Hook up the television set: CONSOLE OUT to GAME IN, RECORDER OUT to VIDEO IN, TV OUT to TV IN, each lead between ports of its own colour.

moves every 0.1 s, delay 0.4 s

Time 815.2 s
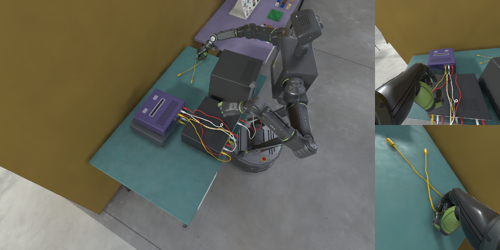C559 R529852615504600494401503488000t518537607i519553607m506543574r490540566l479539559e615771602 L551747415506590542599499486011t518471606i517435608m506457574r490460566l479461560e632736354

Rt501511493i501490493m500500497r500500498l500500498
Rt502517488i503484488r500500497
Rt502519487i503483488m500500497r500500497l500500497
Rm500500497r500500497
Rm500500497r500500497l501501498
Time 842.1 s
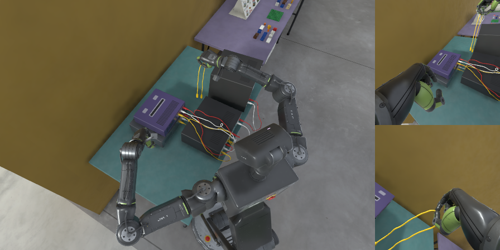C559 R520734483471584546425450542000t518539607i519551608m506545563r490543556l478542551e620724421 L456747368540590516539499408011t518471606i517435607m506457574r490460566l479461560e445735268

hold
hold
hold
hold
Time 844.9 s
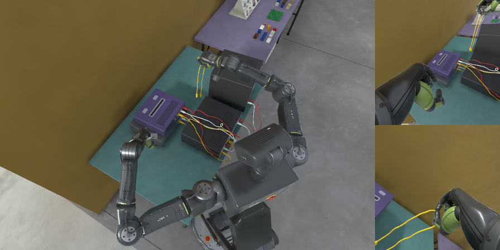C559 R520734483471584546425450542000t518539607i519551608m506545563r490543556l478542551e620724421 L456747368540590516539499408011t518471606i517435607m506457574r490460566l479461560e445735268

R521499490
R524500488500501500500
R529503485
R533505483499500500500
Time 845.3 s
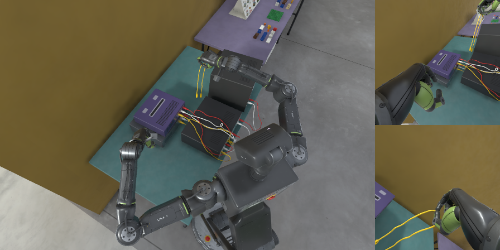C559 R522734482471584546425450543000t518539607i519551608m506545563r490543556l478542551e623724421 L456748368540590516539499408011t518471606i517435608m506457574r490460566l479461560e445735268

R534507482498500499500
R533510482
R533513482498500499500e532505490
R532514482498499499500e532504488
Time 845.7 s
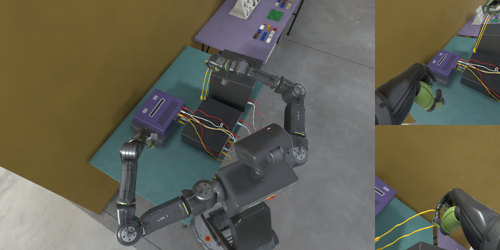C559 R532735477471584547425450543000t518539607i519551608m506545563r490543556l478542551e632725420 L457747368540590516539499408011t518471606i517435607m506457574r490460566l479461560e445735268

R531515482498499499500
R531517483498499498500
R530518483497499498500
R529518484497499498500
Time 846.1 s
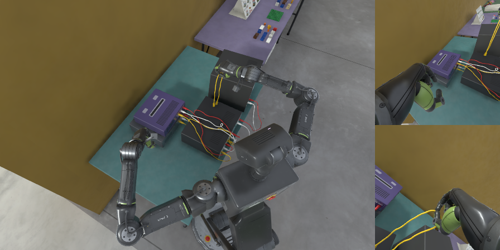C559 R548741468472585545424452544000t518539607i519551608m506545563r490543556l478542551e651729415 L457747368540590516539499408011t518471606i517435607m506457574r490460566l479461560e445735268

R529520484497499498500
R528521484497499498500
R527523484497499498500
R526523485496499498500
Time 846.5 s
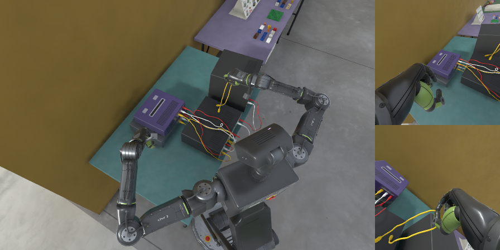C559 R561749460474587542423455545000t518539607i519551608m506545563r490543556l478542551e664733408 L457747368540590516539499408011t518471606i517435607m506457574r490460566l479461560e445735268

R526525486495499498500
R524525486496499498500
R523526486496499498500
R522527487495499498500
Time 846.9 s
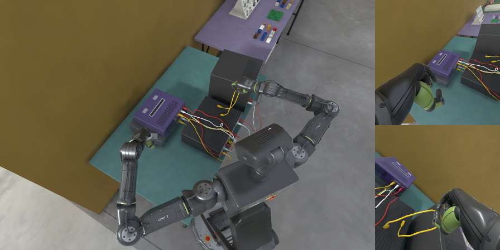C559 R572760453476589537421459546000t518539607i519551608m506545563r490543556l478542551e674736399 L457747368540590516539499408011t518471606i517435607m506457574r490460566l479461560e445735268

R521529488495499497500
R519530489495499497500
R517532490495499498500
R515533491495499498500
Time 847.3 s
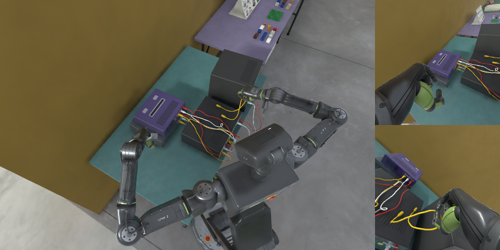C559 R581770448478592532419464547000t518539607i519551608m506545563r490543556l478542551e680738393 L457747368539590516539499408011t518471606i517435607m506457574r490460566l479461560e445735268

R513534492494499498500
R511535494494499498500
R510535495495499498500
R509535494495499498500
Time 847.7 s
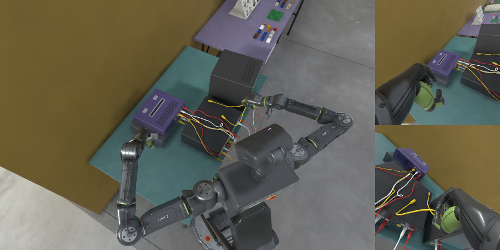C559 R589784443480595525417470548000t518539607i519551608m506545563r490543556l478542551e685740386 L457747368539590516539499408011t518471606i517435607m506457574r490460566l479461560e445735268

R508534495495499498500
R506531496495499499500
R505525497496500499500
R504519498497500499500
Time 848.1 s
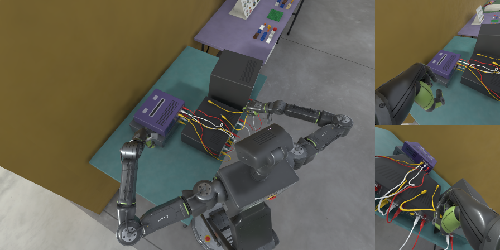C559 R594802440483597516416478549000t518539607i519551608m506545563r490543556l478542551e686742385 L457747368539591516539499408011t518471606i517435608m506457574r490460566l479461560e445735268

R502510499
R501503499
hold
hold
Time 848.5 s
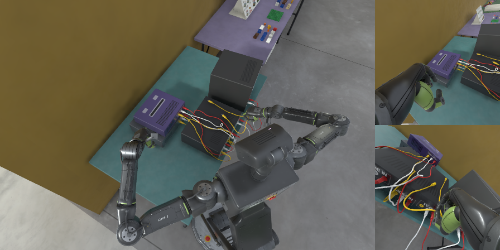C559 R596813439485598510415482550000t518539607i519551608m506545563r490543556l478542551e685744386 L457747368539591516539499408011t518471606i517435607m506457574r490460566l479461560e445735268

hold
R499505499
R497510499e497500506
R497512498
R497510500500500500500t503520486
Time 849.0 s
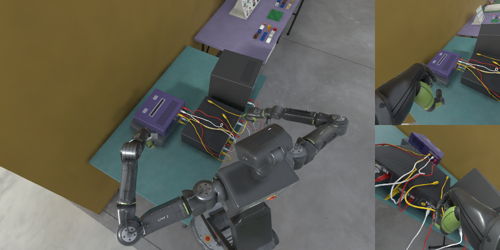C559 R597815439485598509415482550000t518539607i519551608m506545563r490543556l478542551e684745387 L457747368539591516539499408011t518471606i517435607m506457574r490460566l479461560e445735268

R497508499t502513491i503490492m500500502r500499502l500499501
R498504499t501501496i500504497m500499507r500499504l501498506
Rt500491499i498513500m500500507r500497507l501498505
R501496499t500489500i498514501m500499508r500498507
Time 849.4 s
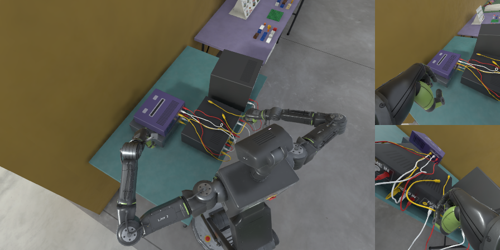C559 R595819439485598509415482550000t518539607i519551608m506545563r490543556l478542551e683745389 L457747368539591516539499408011t518471606i517435607m506457574r490460566l479461560e445736268

R502481499500504500500r500499505l500500502
R503465498499508500500t500496500m500499503r500500502
R504454497498511500500i500501500m500500502r500500502l500500502
R505449496498513500500t500501500i500499500r500500501
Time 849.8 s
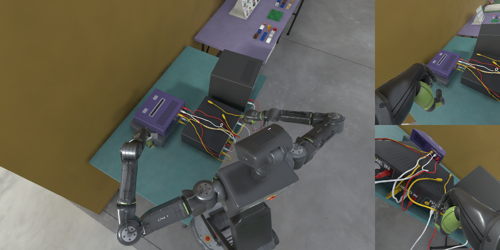C559 R595822439485599509415483550000t518537605i519556606m506544568r490541560l479539555e682746390 L457747368539591516539499408011t518471606i517435607m506457574r490460566l479461560e445736268

R506448495498514500500i500499500l500500502
R506448495498514500500l501500501
R505451495497516500500l501500501
R504454495497517500500
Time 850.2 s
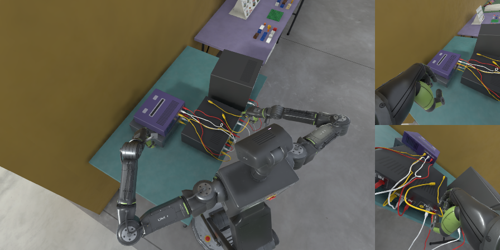C559 R596806438486599509422483561012t518528606i517566608m506543574r490540566l478539558e687742383 L457747368539590516539499408011t518471606i517435607m506457574r490460566l479461560e445736268

R502461496497518501500
R500469496497518501500
R499477496497518501500
R498480497498518501500
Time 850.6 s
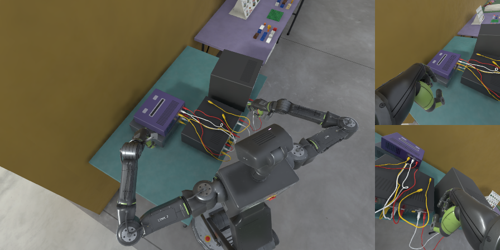C559 R598784435487599508439486578010t518529606i517565608m506543574r490540566l479539559e689739380 L457747368539590516539499408011t518471606i517435607m506457574r490460566l479461560e445736268

R496484497498518501500
R496488497498518502500e486493518
R496491497498518502500e485492519
R495493497498518502500e484492520
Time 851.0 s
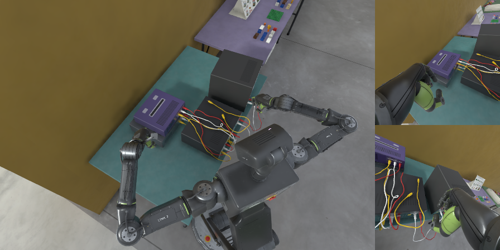C559 R598771433487599508463488592010t518529606i517565608m506543574r490540566l479539559e686738385 L457747368539591516539499408011t518471606i517435607m506457574r490460566l479461560e445736268

R494496497498517502500
R494497498498517502500
R494498498499518502500
R493500498499518502500
